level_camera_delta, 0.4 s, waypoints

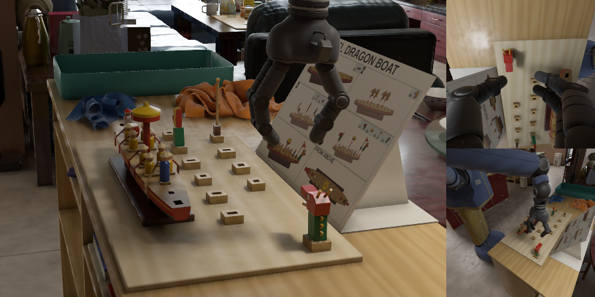R 117 331 1060, -5 100 -1, -98 -5 -20, 52, tips 0 -38 176, 15 36 178, -15 37 178. Camera 525, 1 32 95, 100 -2 0

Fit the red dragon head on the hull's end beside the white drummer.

R542592468500489498499t500500500i500500500m500500500
